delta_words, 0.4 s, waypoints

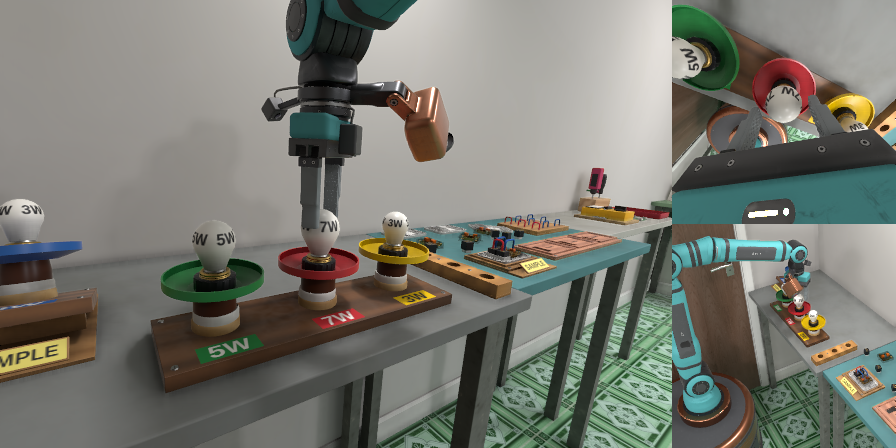R -15 80 435, 0 100 0, 31 0 95, 65. Camera 978, 1 21 98, 100 -5 0

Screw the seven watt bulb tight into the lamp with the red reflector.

R up 74
